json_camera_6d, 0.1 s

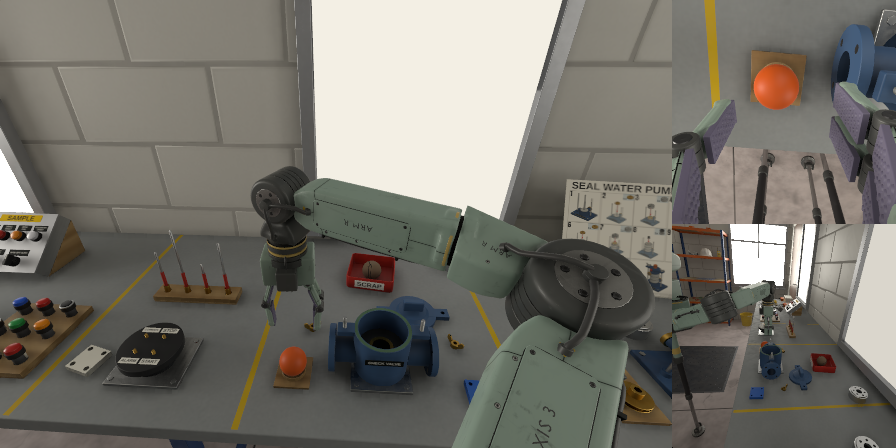R -77 171 569, 0 87 49, 100 -2 2, 70. Base. Camera 1367, 0 -88 -48
{"arm": {"position": [-0.077, 0.171, 0.569], "rotation": [-0.029, -0.487, 0.873, 1.000, -0.018, 0.024], "gripper": 0.070}, "base": [0.000, 0.000, 0.000]}

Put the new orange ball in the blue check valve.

{"arm": {"position": [-0.085, 0.205, 0.573], "rotation": [-0.047, -0.479, 0.877, 0.999, -0.022, 0.041], "gripper": 0.070}, "base": [0.000, 0.000, 0.000]}
